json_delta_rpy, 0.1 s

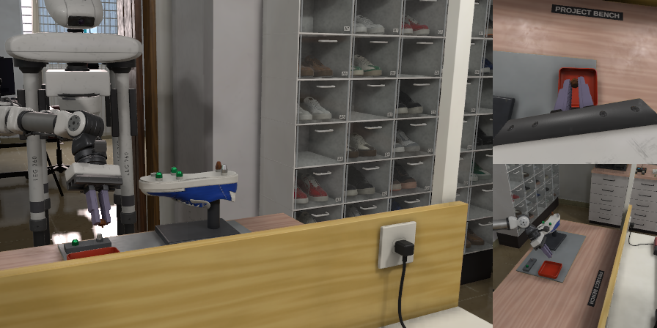R 957 23 118, 58 9 -81, 40 -90 18, 14. Camera 2117 -28 479, -93 30 -21, 30 95 1

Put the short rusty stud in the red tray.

{"arm": {"position": {"x": 6.5, "y": -5.7, "z": -15.1}, "rotation": {"roll": 2.6, "pitch": -1.5, "yaw": -2.7}, "grip": 0.00}}
